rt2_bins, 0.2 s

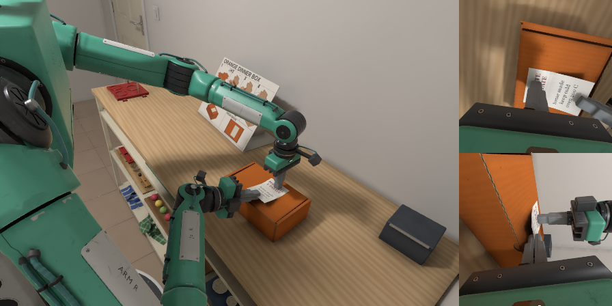R 557 -134 913, 97 0 -25, 25 7 96, 0. L 649 -120 909, 0 0 -100, -97 -25 -1, 0. Base. Camera 209 -625 1474, 38 73 -57, 90 -43 5

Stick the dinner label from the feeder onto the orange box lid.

0 128 128 129 129 128 128 254 128 128 128 128 128 128 255 128 128 128
